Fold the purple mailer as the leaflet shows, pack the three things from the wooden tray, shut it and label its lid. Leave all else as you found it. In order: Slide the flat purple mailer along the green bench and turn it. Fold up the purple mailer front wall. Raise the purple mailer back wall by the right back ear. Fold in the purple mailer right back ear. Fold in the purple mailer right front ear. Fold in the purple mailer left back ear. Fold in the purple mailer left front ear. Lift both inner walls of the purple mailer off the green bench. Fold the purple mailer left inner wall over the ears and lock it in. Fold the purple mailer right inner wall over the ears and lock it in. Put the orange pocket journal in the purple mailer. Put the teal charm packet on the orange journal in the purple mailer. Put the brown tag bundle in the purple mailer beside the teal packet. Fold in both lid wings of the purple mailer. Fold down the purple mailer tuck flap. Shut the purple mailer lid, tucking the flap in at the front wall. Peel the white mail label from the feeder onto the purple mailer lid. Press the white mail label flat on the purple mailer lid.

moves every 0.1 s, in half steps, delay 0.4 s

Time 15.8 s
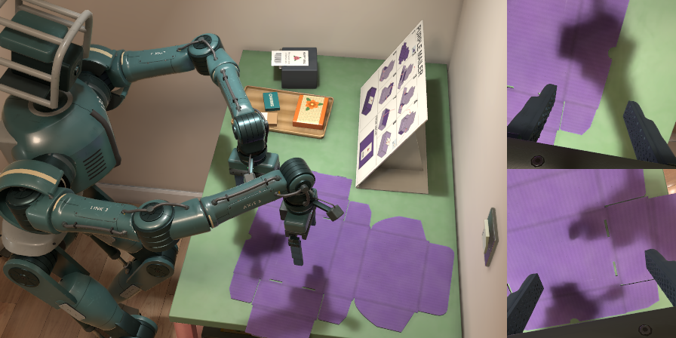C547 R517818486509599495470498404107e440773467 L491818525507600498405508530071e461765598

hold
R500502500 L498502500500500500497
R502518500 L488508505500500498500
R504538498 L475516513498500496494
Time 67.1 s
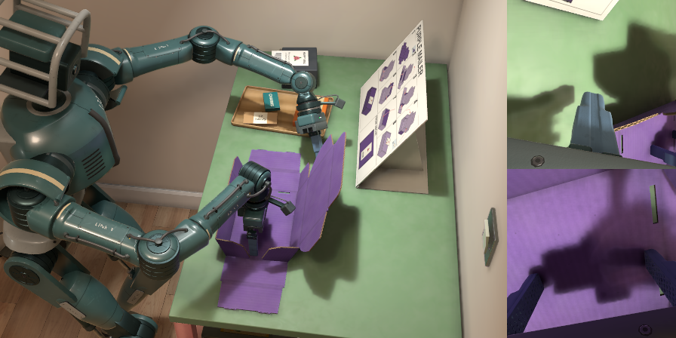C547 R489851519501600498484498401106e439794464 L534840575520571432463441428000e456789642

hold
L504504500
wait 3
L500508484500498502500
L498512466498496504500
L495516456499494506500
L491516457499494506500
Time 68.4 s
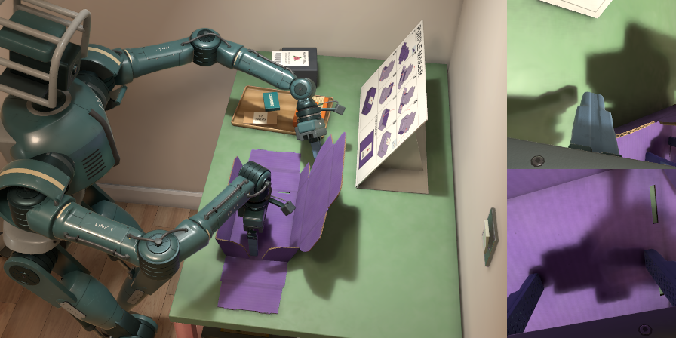C547 R489851519501600498484498401106e439794464 L534842569520571432467440427000e457790639

L434502507503498508500
L436500503507494505500
L439500490508492503500
L443502476510492501500
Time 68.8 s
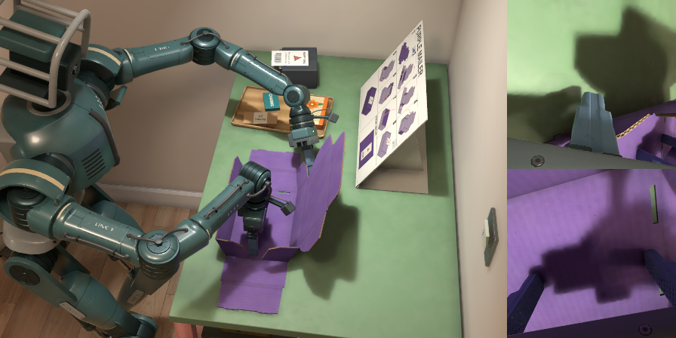C547 R489851519501600498484498401106e439794464 L527844565517570431472436428000e455790642

L453502459510492501500
L468502445510492503500e518454466
L485502437508492503500e528458447
L501502438508492501500
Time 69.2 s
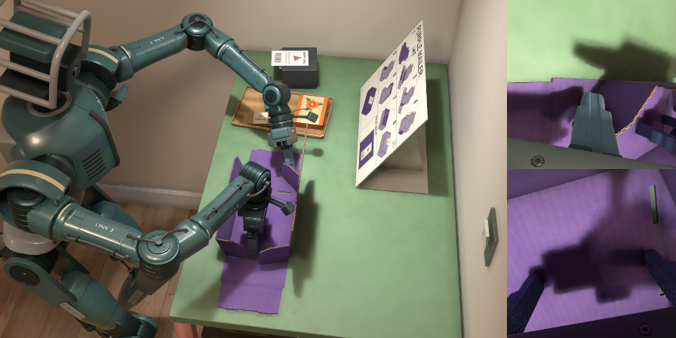C547 R489851519501600498484498401106e439794464 L512844566517574435478438424000e450784651

L509502451506494501500
L511500471504496502500
L504502498504500502500
L496506523502504504500
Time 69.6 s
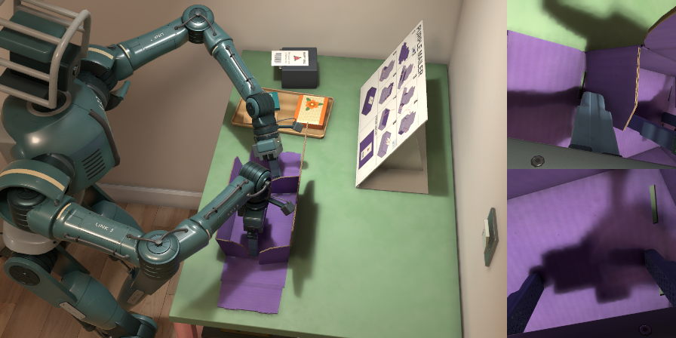C547 R489851519501600498484498401106e439794464 L505844555521579442483444419000e453775645

L493506549503506508500
L495506565503506510500
L495506565503506510500
L492506559501504508500e476508541
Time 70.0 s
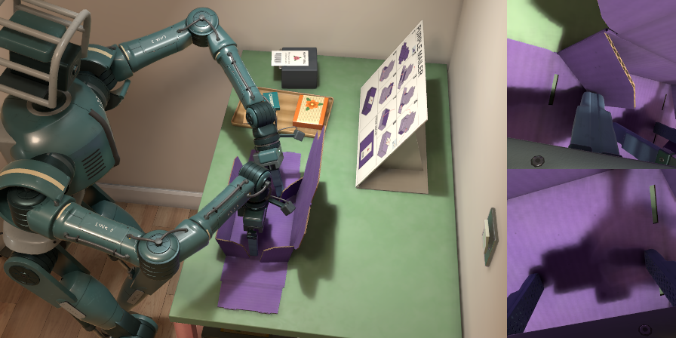C547 R489851519501600498484498401106e439794464 L506844549522581446486448416000e457772638

L476502557e467498548
L458498559498500502500e456500559
L443498566496500502500e441502571
L437498569
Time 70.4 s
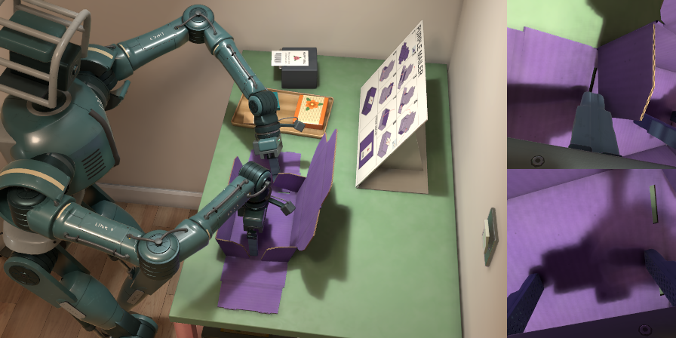C547 R489851519501600498484498401106e439794464 L504844561515583447486449415000e452775647

L436500557498500500500
L440500543498500500500
L437500527498500500500
L433500513500498498500
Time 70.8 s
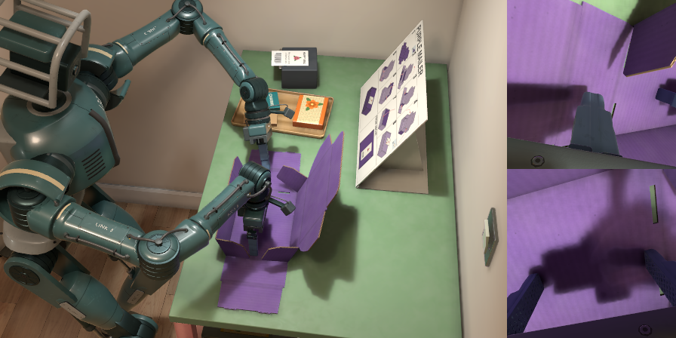C547 R489851519500600498484498401106e439794464 L495844575513583445486447417000e442775660

L444502500500498496500
L462502488500498498500
L477502470500498498500
L487502457500498498500
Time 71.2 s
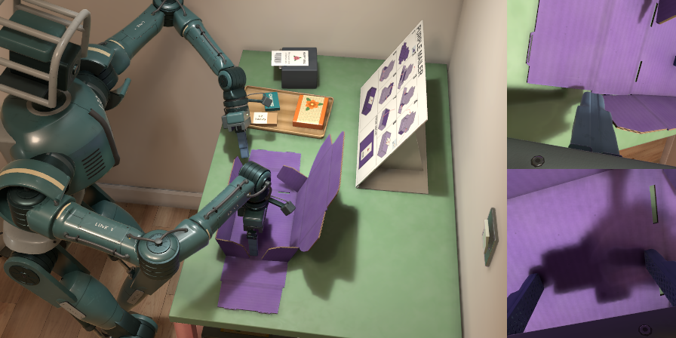C547 R489851519501600498484498401106e439794464 L480843585513582444486445418000e428778672

L501502456500498498500
L516502464
L535502474
L550502483500502502500
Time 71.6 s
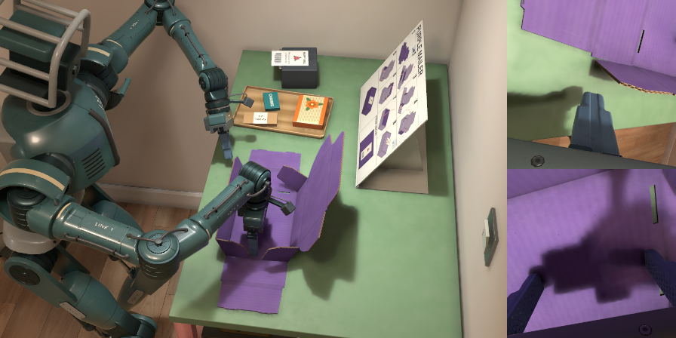C547 R489851519501600498484498401106e439794464 L470843582517581444486445417000e423779675

L561502485501504506500
L563506483503506512500
L561506471505508513500
L554502462507508513500
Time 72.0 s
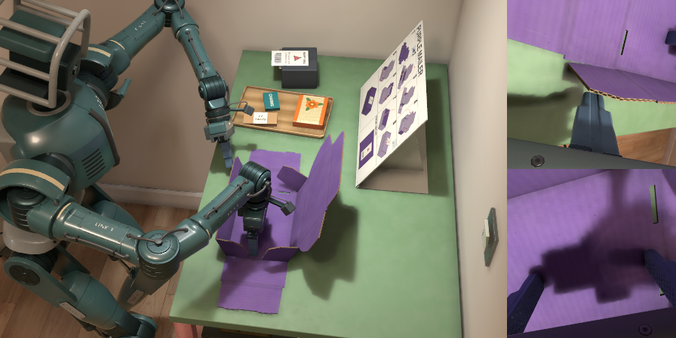C547 R489851519501600498484498401106e439794464 L473844574518581444486446417000e431777670

L539500450507508513500
L522502439505508513500
L501502438505508513500
L488502443505508512500e532490444
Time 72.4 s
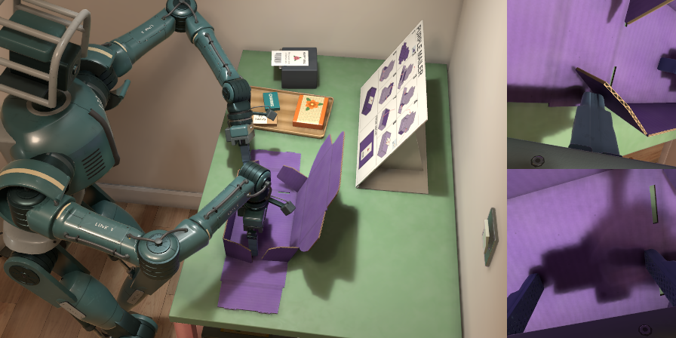C547 R489851519501600498484498401106e439794464 L486844570510583445486446417000e442777661

L490502463503506508500e518492466
hold
hold
hold
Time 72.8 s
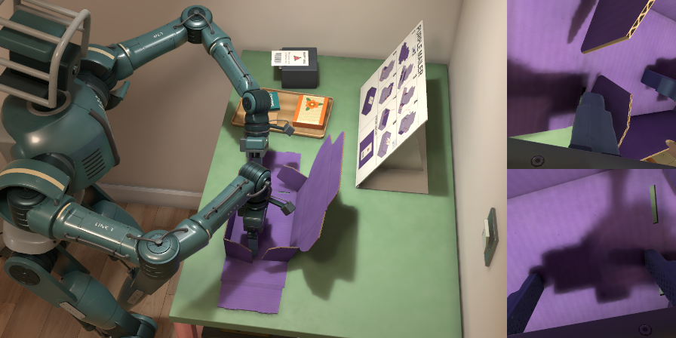C547 R489851519501600498484498401106e439794464 L490844558497586449486449415000e453777647

hold
hold
hold
L502504500
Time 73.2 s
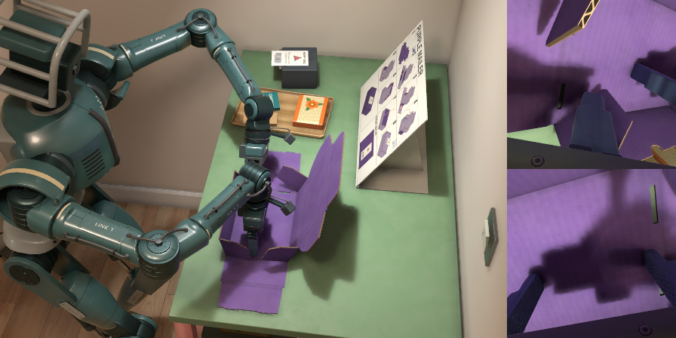C547 R489851519501600498484498401106e439794464 L489843553493586450486450415000e455776643

hold
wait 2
L495502490502500502500
L490504483502502504500
L499504494504502504500
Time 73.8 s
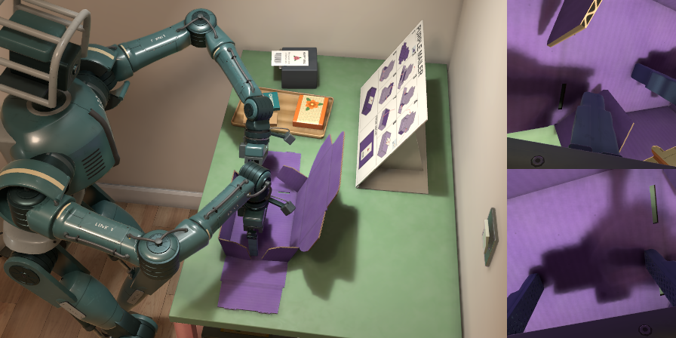C547 R489851519501600498484498401106e439794464 L489844553493586450486450415000e455776643

L516504516506500499500
L527506541512500497500
R500522498 L528508559518500496510
R500508496 L528506571526500495509
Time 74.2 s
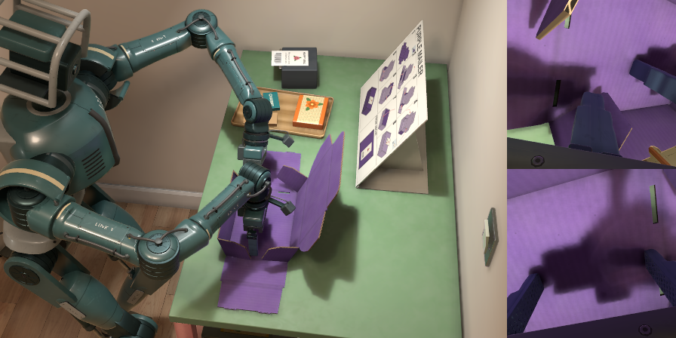C547 R489851519501600498484498401106e439794464 L487844552491587451486451414000e456776641

R499488492504500502490 L528502575532500495516e494468501
R500458486 L528500569530500495500
R500434486504498498478 L525496560526500495521
R499438490 L520498554522500498500
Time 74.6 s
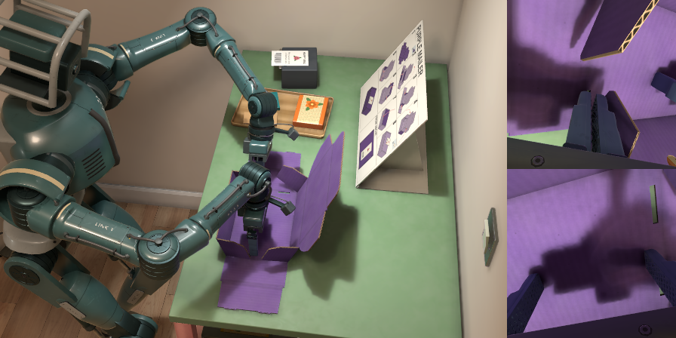C547 R489851519500600498484498401106e439794464 L492845562494592461485461409008e455775643

R499450490502500500466 L515498547516500498515
R499456488 L510500541512500499500
R497460486500500500474 L508498539510500499515
R495462476 L506498540510500497500
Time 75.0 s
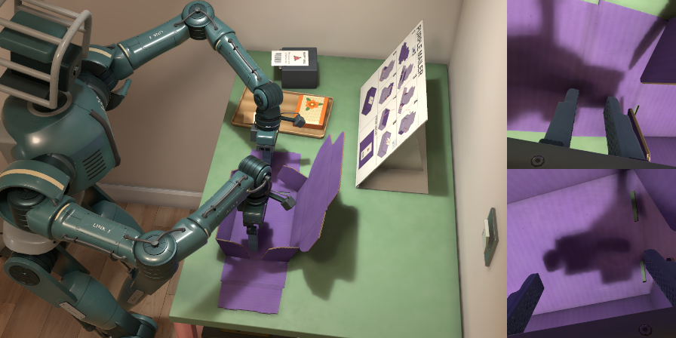C547 R489841516501600500484500401101e438790461 L498844577497598481484481403031e454770643

R494466466500500500490 L506498538510500497508e493486507
R491478451 L505498530508500499500e494490505
R489490433e471490453 L504500518e496498504
R485498417 L501502510
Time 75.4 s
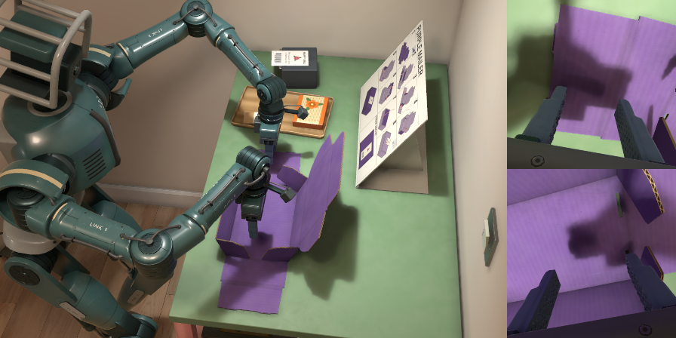C547 R489832513501600500484500401065e437786459 L500844586498599490484490402055e453769644

R482502409
R483512413
R486524423
R487540433502500500500
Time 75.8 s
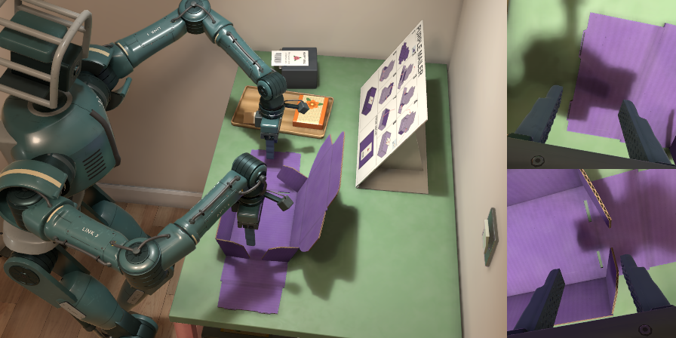C547 R487827501501600500484500401060e433783451 L501844592499600494483494402060e451767646

R487552439504500498500
R488556441504500500500
R488556447504500500500e463516472
R492544459504500500500
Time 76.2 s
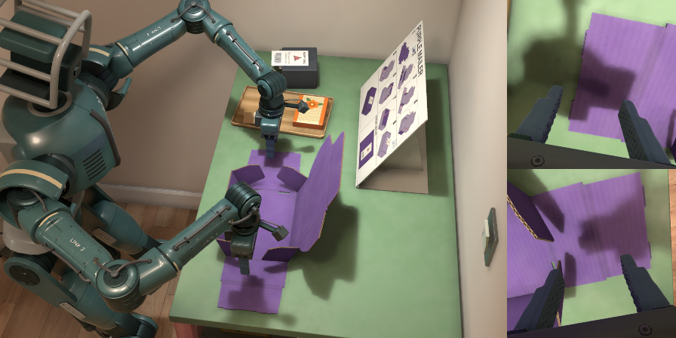C547 R483831483500600501484501401060e423785439 L501843592499600494484494402060e451767646

R493528473
R497514486
hold
hold
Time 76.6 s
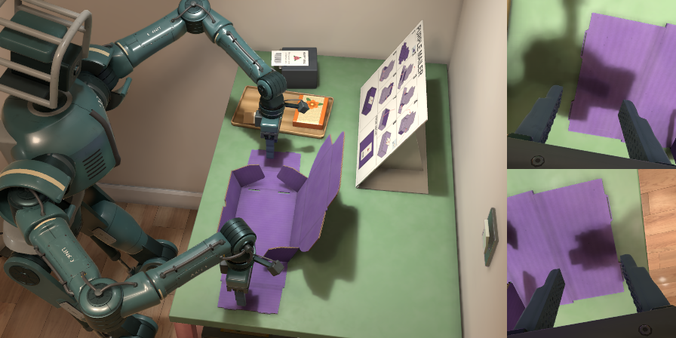C547 R480843470501600504484504401060e415790432 L501843592499600494484494402060e451767646

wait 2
R500498502 L500498500
R498498502 L498496498
hold
L500500500
hold
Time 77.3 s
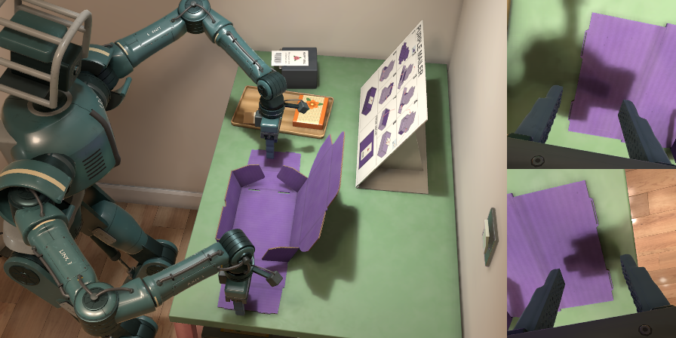C547 R480846468501600505484505401060e412791430 L501844592499600494484494402060e451767646

hold
R500508502 L498508500
R503518506 L498518498502498500500
R505526508 L500526496
R503530508 L499530494
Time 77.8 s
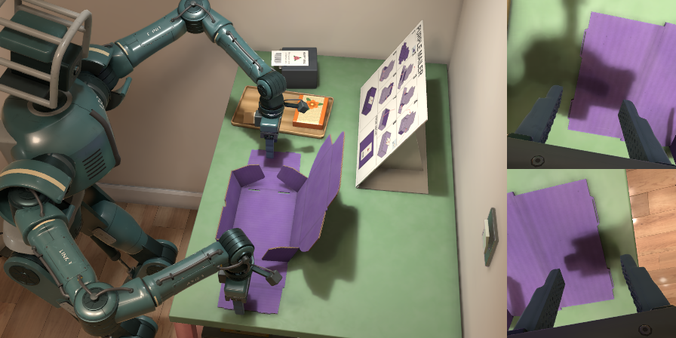C547 R480845468501600505484505401060e412791430 L501843592499600494483494402060e451767646

R501524508 L497524494
R503516508 L497514492
R503508512 L499506488
R504508518502500498500 L498504484
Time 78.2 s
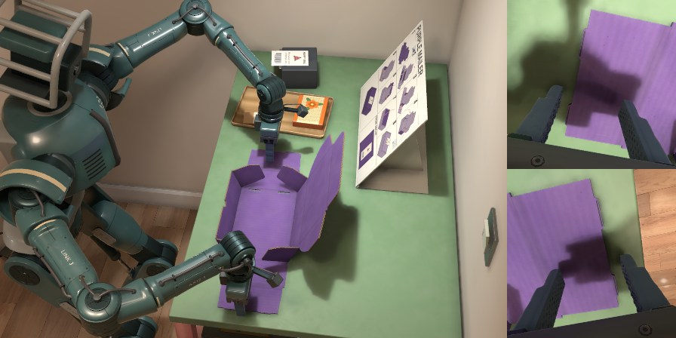C547 R480850469501600505484505401060e413793431 L501847591499600495484495401060e452768646

R504508520 L498504484
R502506518 L499502488
R501502514 L499500492
R501498512 L499494494
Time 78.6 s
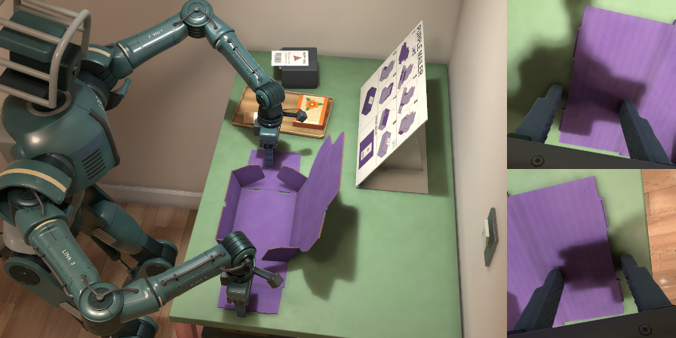C547 R480852470501600504484504401061e414794432 L500850589500600496485496401060e453770644

R501488512508500499500 L499484494496500500500
R501476512 L499476492494500501500
R501468514 L497470488
R502466518504498500500 L496466482
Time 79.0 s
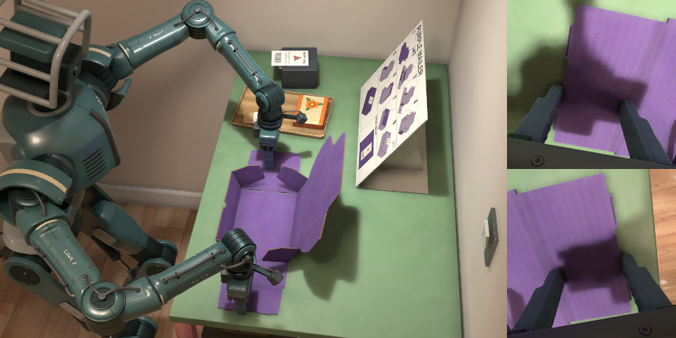C547 R481852472501600503484503401061e415794432 L500850588499600496485496401061e454769643

R503464524 L495462476e499480492
R503464530 L495462472e501478488
R503466532 L495466468
R504470534 L494470466
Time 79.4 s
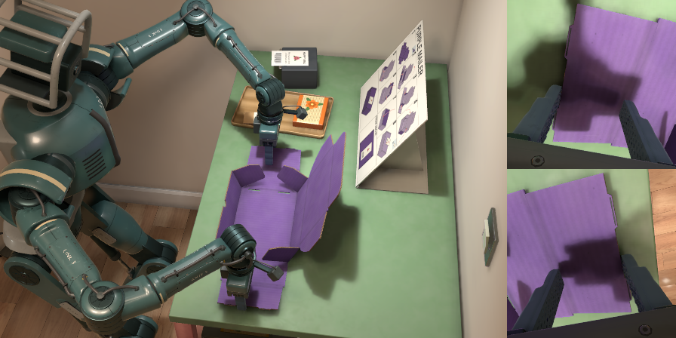C547 R481847473501600505483505402062e415793432 L500844588499600495485495401062e453768644

R503480530 L495480470
R502490522 L498490480
R501502506 L500500496
R499510490504500500492 L501510510496502500492
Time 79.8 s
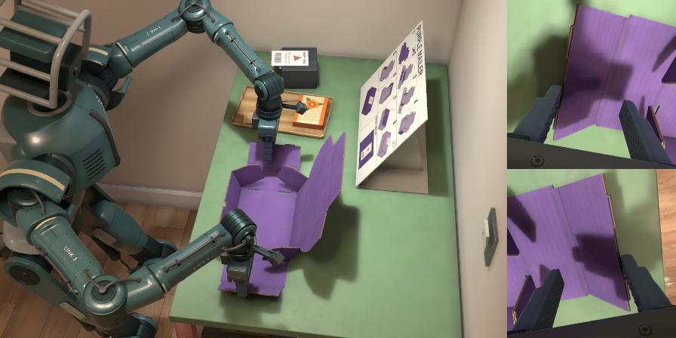C547 R482839477501600505484506401061e417790434 L499836583499600495485495401061e453764642

R495520472508500499500e476502480 L505520526492502501500
R494526460512500497482 L506528538486500501483
R493526454518500496500 L507528544482500504500
R493522456522500496484 L507522544478500504484
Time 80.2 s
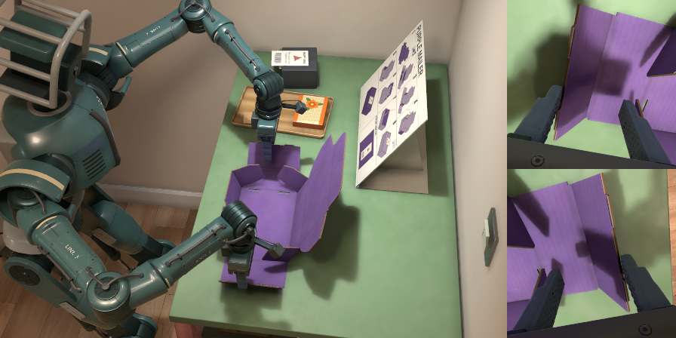C547 R482837479501600506484506402060e419789435 L499835581499600495485494401060e453763640

R496516458522500496500 L508518541478500502500
R498514462520500496484 L508516537478500502485
R501514470520500496500 L509514529480500504500
R504512477520500498488 L510512521482500504487e490514515
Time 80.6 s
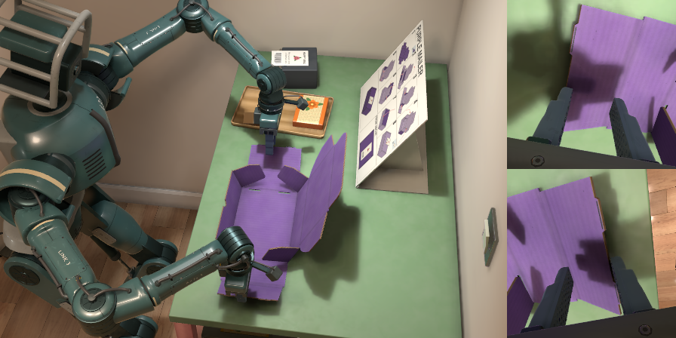C547 R480842471503599517484517403037e412791430 L500840589497599484484484403036e450768648

R506510481518500498500 L510512515482500504500
R506510485516500496492 L509510513482500502492
R505508489512500497500 L509510509486498501500
R503506492508500499500 L507506505492500501500
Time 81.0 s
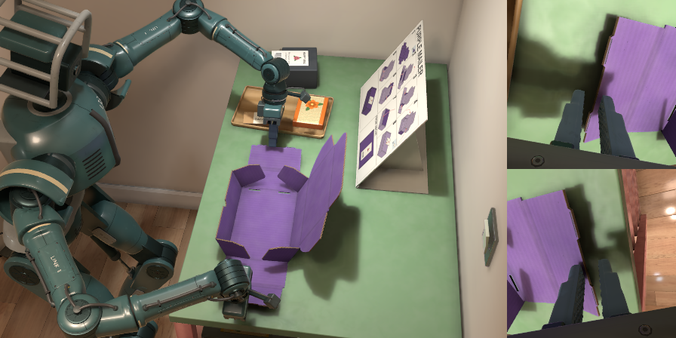C547 R480846464506595532485533407012e405794426 L502843597495595469485468406013e445774656

R502504496504500500500 L502502502496500500500
hold
hold
hold
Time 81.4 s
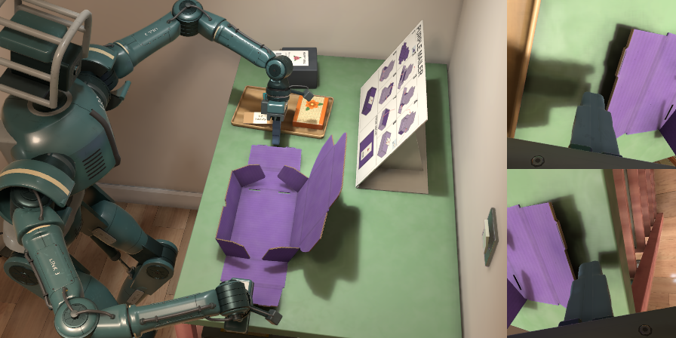C547 R481848461507590542486543411000e403796425 L504845599494590458486457411000e444777658

R500502502506500499500 L500504498494500501500
R500506504514500497500 L501508494486500501500
R501510512522500496500 L501512488478500504500
R502510518526500495500 L498508482474500505500
R502498522522500496500 L498498480480500504500
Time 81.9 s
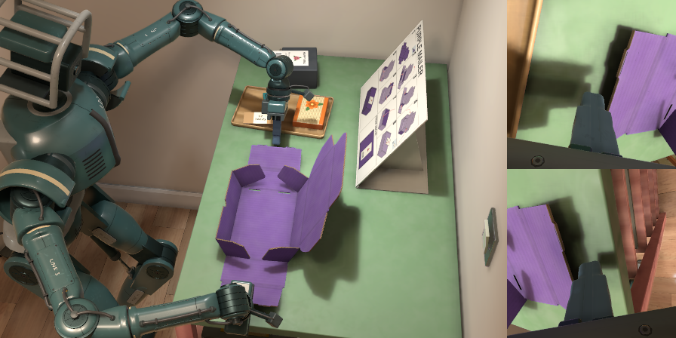C547 R481848461507590543486544411000e403797425 L504845599493590457486456411000e444778659

R502482522512500499500 L498482478488500501500
R502470522 L495470476
R505464526 L495464474500500500500
R505464528496500500500 L495464470504502500500
